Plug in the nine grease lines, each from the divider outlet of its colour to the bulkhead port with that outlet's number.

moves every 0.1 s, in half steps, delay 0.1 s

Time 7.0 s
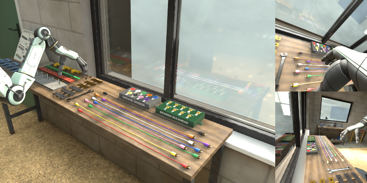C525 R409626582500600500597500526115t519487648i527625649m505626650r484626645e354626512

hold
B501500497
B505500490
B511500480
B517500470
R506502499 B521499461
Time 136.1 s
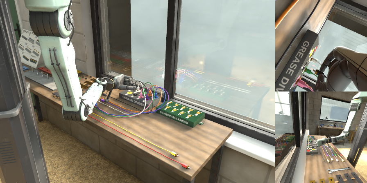C525 R501662608596524512488501599000t522542629i525568631m508554576r486551568e436634487

Rt503510495i501489493r500501498
Rt503509496i502491494r500500499
hold
Rm500499501r500500501
hold
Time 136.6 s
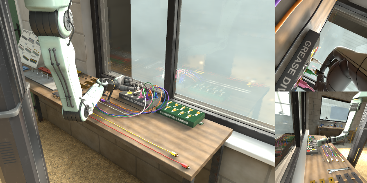C525 R501662608596524513487500599001t524541629i524567631m508555575r486552566e436634487

R500506500498500499500
R498518499496500499500
R497524500496500499500
R500524500497500498500
R500518500498500499500
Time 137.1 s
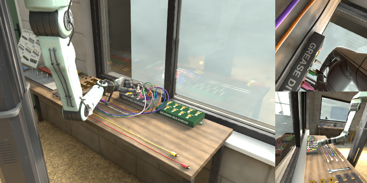C525 R501666608596523512487503599001t524541629i524567631m508554575r486552567e436634487

R500514500
R500512500
R500512500
R500512500t501512495i502489494
Rt502514493i503487492
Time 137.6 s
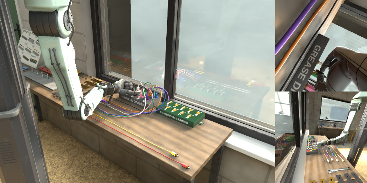C525 R501669608597523512487503599001t523541629i524568631m508554576r486552567e436634489

Rt503516493i503485491
Rt503517491i503483489
Rt504519490i502481487
Rt504520489i502480486
Rt506528482i505473479
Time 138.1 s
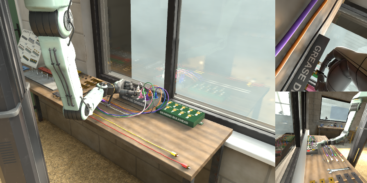C525 R501669609597523512487503599000t522542629i526568631m508554576r486552567e436634489

R501508498t506530480i506472477
R501510498t507532479i507470476
R502512497
R502514497
R501518496
R501520496
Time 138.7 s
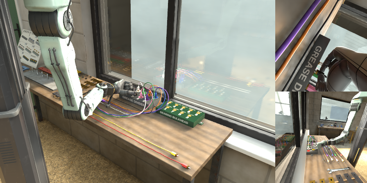C525 R501670608597523512487503599000t521543629i524568631m508554576r486552567e436634489

R504522495
R504524495t506531478
R502526494
R502530494
R503530492
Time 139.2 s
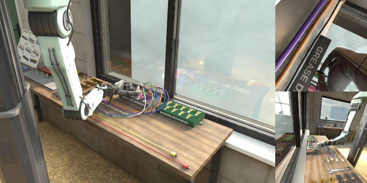C525 R501671608597523512487502599000t519543629i524569632m508554576r486552567e436633489

hold
hold
hold
R502514497
R501504498
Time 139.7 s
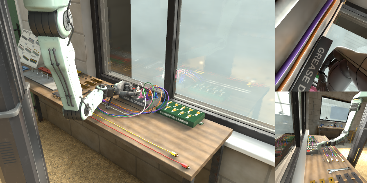C525 R501672608597523513487502599000t519544628i524569632m508554576r486552567e436633489

R501500498
R501496498
hold
hold
hold
